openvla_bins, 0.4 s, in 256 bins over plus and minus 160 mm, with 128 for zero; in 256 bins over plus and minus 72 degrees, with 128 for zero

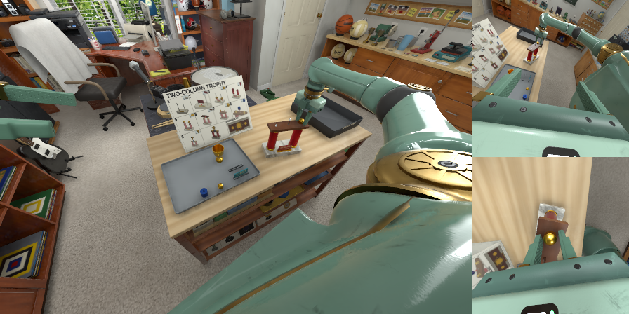R 301 -167 718, -1 65 76, 58 62 -52, 32. L -268 -68 232, 85 -5 53, 47 56 -69, 110. Camera 619, 0 -65 -76

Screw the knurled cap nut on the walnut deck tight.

128 128 128 129 76 67 74 128 128 128 128 128 128 255
